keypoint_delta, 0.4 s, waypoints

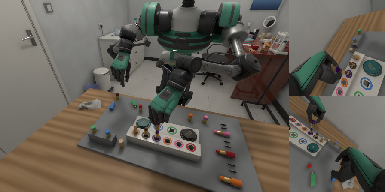R -96 321 560, 0 100 0, -31 0 -95, 18, tips 15 24 124, 15 70 125, 6 43 75, -10 40 66, -21 39 59. L 48 355 337, 0 100 1, 75 -1 66, 7, tips 15 -31 124, 15 -61 125, 7 -45 63, -10 -42 56, -22 -41 51. Base. Camera 1292, 0 59 81, 100 0 0

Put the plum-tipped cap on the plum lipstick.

R500500501502499503499499495t500500500i500500500m500500500r500500500l500500500 L501503501494500495504500504t501490497i502510497m500500500r500500500l500500500 B500500500
